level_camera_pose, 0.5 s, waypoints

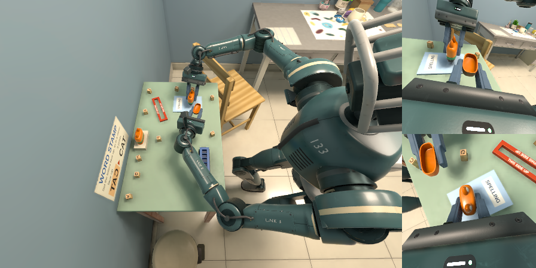R -29 693 612, -15 81 -57, -97 0 26, 28. L 0 669 514, 25 22 94, 97 1 -26, 28. Base. Camera 744, 2 86 50, 100 -3 0
R493673403485581443403500526028 L500667379525522594597501474028 B500500500

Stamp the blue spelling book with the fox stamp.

R495656390486582444403501526000 L500667379525522594597501474000
